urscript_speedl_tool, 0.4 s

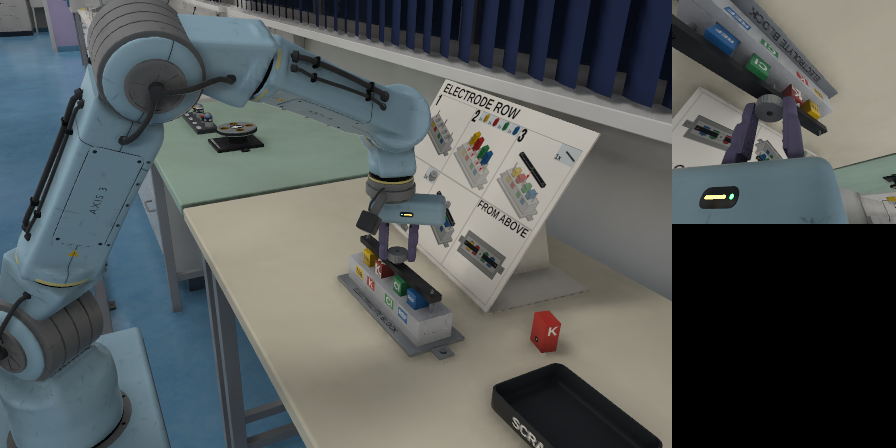R 74 388 732, 0 100 0, -99 0 17, 29. Base. Camera 484, 0 43 90, 100 1 0

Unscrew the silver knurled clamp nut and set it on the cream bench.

speedl(in_tool([0.025, -0.009, -0.001, 0.02, 0.02, -1.96]), a=5)
rq_move(255)
set_base([0.000, 0.000, 0.000])
